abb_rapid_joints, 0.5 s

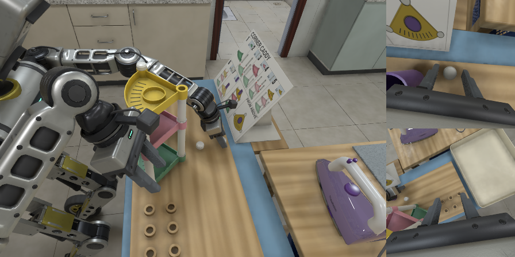R joints 124 56 -82 100 -89 105 52, 459 -289 337, 49 -8 -87, -16 -99 0, 44. L joints 92 4 -105 43 -94 61 40, 677 54 40, 44 -3 -90, -7 -100 0, 51. Torso joints 303. Camera 495 -547 726, 8 69 -72, 100 -7 4
T_ROB_R: MoveAbsJ [124.1,55.8,-81.7,100.2,-88.8,104.8,52.1], vmax, fine, tool0;
T_ROB_R: g_MoveTo 44.1;
T_ROB_L: MoveAbsJ [92.3,3.5,-104.7,42.8,-94.0,60.6,39.6], vmax, fine, tool0;
T_ROB_L: g_MoveTo 51.3;
Set_torso [302.9];

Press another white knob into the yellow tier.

T_ROB_L: MoveAbsJ [92.4,3.8,-104.7,43.2,-94.1,60.6,39.8], vmax, fine, tool0;
T_ROB_L: g_MoveTo 0.3;
